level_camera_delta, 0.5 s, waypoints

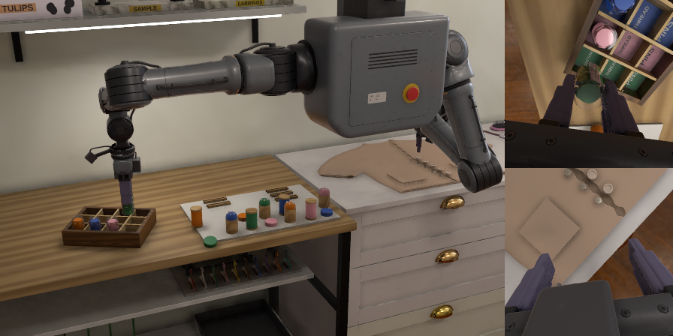R 604 663 1952, 15 88 45, 95 0 -30, 94. L -373 667 1593, 0 100 0, -14 0 99, 35. Camera 812, -1 35 94, 100 2 0

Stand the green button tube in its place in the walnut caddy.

R500500500 L500550500501499500497
